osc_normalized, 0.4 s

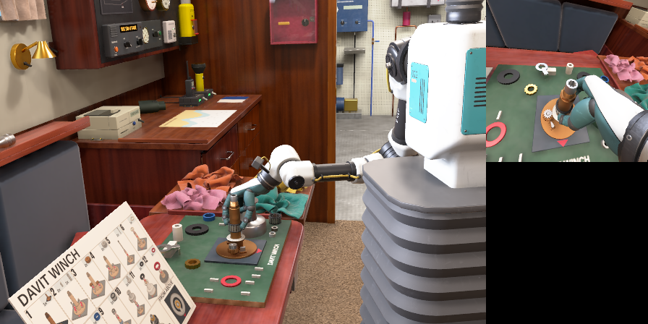R 425 -364 106, 30 32 -90, 74 -67 1, 34, tips 14 22 124, 24 71 125, 6 71 125, -10 43 56, -22 42 50. Base. Camera 478 971 677, -6 -96 -28, -100 7 -4

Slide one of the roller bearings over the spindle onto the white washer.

[0.001, 0.001, -0.107, 0.000, 0.000, 0.000, 0.60, 0.000, 0.000, 0.000, 0.000, 0.000, 0.000, 0.000, 0.000, 0.000, 0.000, 0.000, 0.000, 0.000, 0.000, 0.000, 0.000, 0.000, 0.000]
